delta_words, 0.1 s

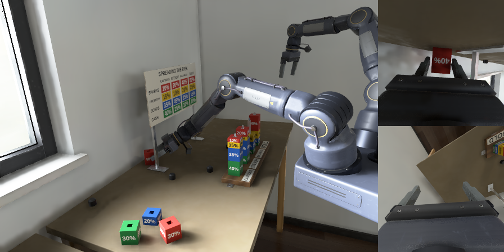R 527 169 1436, -11 99 13, -76 0 -65, 110. L -195 457 1097, -86 49 -16, 18 0 -98, 54. Base. Camera 493, -2 29 96, 100 6 0

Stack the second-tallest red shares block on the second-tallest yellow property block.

R right 0 L left 4 down 5 near 1 tipaway 0 close 3 B500500500
